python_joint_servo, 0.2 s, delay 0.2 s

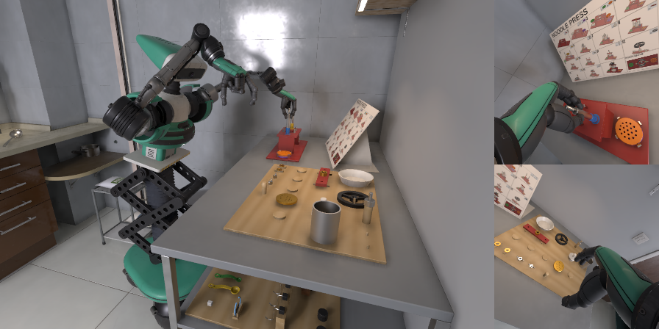R joints 117 62 -54 114 -97 105 -133, 471 -238 329, 5 0 -100, 100 0 5, 79, tips 15 0 124, 24 93 126, 7 94 125, -10 40 66, -21 39 60. L joints 146 54 -116 109 76 -92 89, 554 271 198, 2 3 -100, -76 -65 -4, 7, tips 15 -36 124, 23 -58 125, 6 -59 125, -10 -42 56, -22 -42 51. Torso joints 160. Base. Camera 766 -1090 447, -28 90 -35, 95 30 0
right.servo_j([2.040, 1.075, -0.949, 1.984, -1.692, 1.838, -2.319])
right.gripper.move(0.079)
right.move_thumb(0.015, 0.000, 0.124)
right.move_index(0.024, 0.093, 0.126)
right.move_middle(0.007, 0.094, 0.125)
right.move_ring(-0.010, 0.040, 0.066)
right.move_little(-0.021, 0.039, 0.060)
left.servo_j([2.548, 0.937, -2.031, 1.900, 1.331, -1.601, 1.557])
left.gripper.move(0.007)
left.move_thumb(0.015, -0.036, 0.124)
left.move_index(0.023, -0.058, 0.125)
left.move_middle(0.006, -0.059, 0.125)
left.move_ring(-0.010, -0.042, 0.056)
left.move_little(-0.022, -0.042, 0.051)
torso.move(0.160)
base.move(0.000, 0.000, 0.000)

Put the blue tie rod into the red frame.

right.servo_j([2.041, 1.073, -0.950, 1.981, -1.693, 1.839, -2.320])
right.move_index(0.024, 0.094, 0.125)
left.servo_j([2.517, 1.214, -1.965, 1.931, 1.510, -1.177, 0.595])
left.gripper.move(0.000)
left.move_thumb(0.017, -0.051, 0.119)
left.move_index(0.022, -0.050, 0.122)
left.move_middle(0.006, -0.052, 0.122)
left.move_little(-0.021, -0.041, 0.051)
